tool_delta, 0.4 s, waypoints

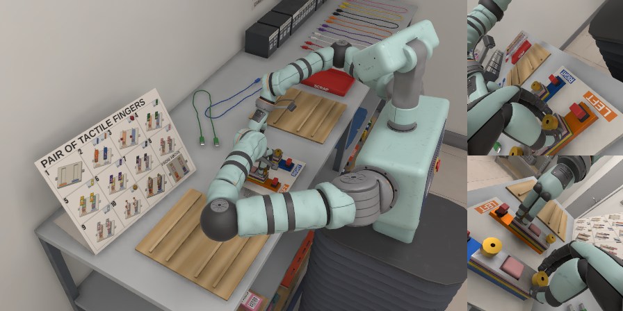R 86 928 1074, 0 100 1, -66 1 -75, 23, tips 12 22 104, 17 56 105, 4 59 105. L 105 928 941, -1 100 -2, -43 -2 -90, 24, tips 14 -21 104, 18 -58 106, 4 -58 105. Base. Camera 1847, 1 68 74, 100 -1 0

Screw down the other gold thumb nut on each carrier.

R499500500499500398502t501499501i500502501m500500500 L501497500501501398501t499501500i500500500m500500500 B500500500
